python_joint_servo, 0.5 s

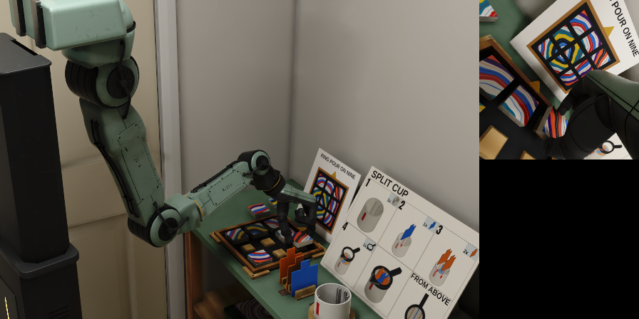R joints -9 11 91 -26 -70 13, 643 3 851, -5 -31 -95, 99 -14 0, 28, tips 19 23 149, 20 87 150, 8 54 76, -13 51 67. Torso joints 723. Camera -564 -1308 1962, 54 71 -44, 80 -60 1
arm.servo_j([-0.158, 0.187, 1.583, -0.453, -1.224, 0.224])
arm.gripper.move(0.028)
arm.move_thumb(0.019, 0.023, 0.149)
arm.move_index(0.020, 0.087, 0.150)
arm.move_middle(0.008, 0.054, 0.076)
arm.move_ring(-0.013, 0.051, 0.067)
torso.move(0.723)

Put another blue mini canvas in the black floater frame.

arm.servo_j([-0.158, 0.182, 1.540, -0.457, -1.176, 0.251])
arm.gripper.move(0.013)
arm.move_thumb(0.021, 0.034, 0.147)
arm.move_index(0.021, 0.077, 0.148)
arm.move_ring(-0.013, 0.050, 0.068)
